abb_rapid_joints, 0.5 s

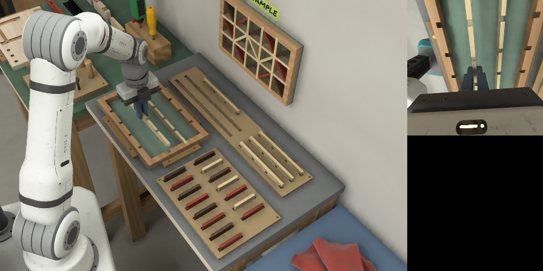R joints -53 24 112 -3 46 129, 355 372 48, 1 -5 -100, 96 26 0, 7. Torso joints 480. Camera 195 -602 1049, 23 62 -75, 94 -34 0
MoveAbsJ [-52.5,24.0,111.8,-2.8,46.0,129.2], vmax, fine, tool0;
g_MoveTo 7.2;
Set_torso [479.8];

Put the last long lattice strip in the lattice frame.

MoveAbsJ [-52.6,25.5,112.2,-2.9,44.2,129.4], vmax, fine, tool0;
g_MoveTo 0.2;
